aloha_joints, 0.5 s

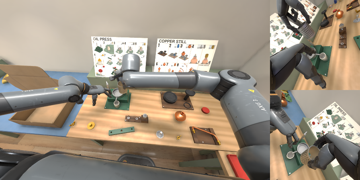R joints 79 33 -75 111 50 -69 64, 514 135 241, 0 -1 -100, 82 58 -1, 52, tips 17 13 124, 27 82 125, 6 81 124, -14 43 56. L joints 5 102 -28 136 80 -28 2, 444 266 146, 0 0 -100, -71 70 0, 96, tips 17 13 122, 29 -103 125, 6 -107 125, -13 -40 66. Torso joints 695. Base. Camera 127 10 646, 65 7 -76, 12 -99 0
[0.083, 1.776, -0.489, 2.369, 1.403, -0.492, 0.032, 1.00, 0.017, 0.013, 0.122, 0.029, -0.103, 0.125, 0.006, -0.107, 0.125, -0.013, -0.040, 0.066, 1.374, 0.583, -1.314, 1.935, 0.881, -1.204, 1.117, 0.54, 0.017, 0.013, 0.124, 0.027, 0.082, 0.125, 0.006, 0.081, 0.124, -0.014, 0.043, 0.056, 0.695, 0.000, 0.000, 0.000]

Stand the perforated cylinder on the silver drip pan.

[0.243, 2.076, -0.796, 2.359, 2.449, -0.406, -1.222, 1.00, 0.017, 0.012, 0.122, 0.029, -0.106, 0.124, 0.006, -0.107, 0.124, -0.013, -0.040, 0.067, 1.364, 0.327, -1.389, 1.526, 0.845, -1.020, 0.993, 0.39, 0.018, 0.029, 0.122, 0.026, 0.074, 0.124, 0.006, 0.071, 0.122, -0.013, 0.043, 0.056, 0.695, 0.000, 0.000, -0.001]
